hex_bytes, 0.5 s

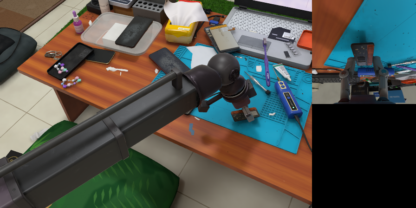R 191 675 535, 41 91 8, -17 0 98, 32. Camera 717, -6 76 65, 100 8 0

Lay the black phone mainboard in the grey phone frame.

ACCA686B99B67FCB83AE5
